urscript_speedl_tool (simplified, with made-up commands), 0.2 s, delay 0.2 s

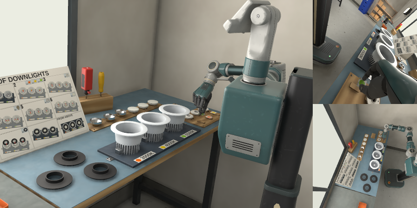R 284 603 1673, 0 100 0, -60 0 -80, 1, tips 15 37 124, 16 63 125, 6 44 67, -10 41 60, -22 40 54. Base. Camera 664, 3 33 94, 100 -9 0

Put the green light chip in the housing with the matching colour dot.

speedl(in_tool([-0.059, 0.181, -0.073, 0.00, 0.00, 0.00]), a=5)
rq_move(255)
set_thumb([0.000, 0.000, 0.000])
set_index([0.000, 0.000, 0.000])
set_middle([0.000, 0.000, 0.000])
set_ring([0.000, 0.000, 0.000])
set_little([0.000, 0.000, 0.000])
set_base([0.000, 0.000, 0.00])
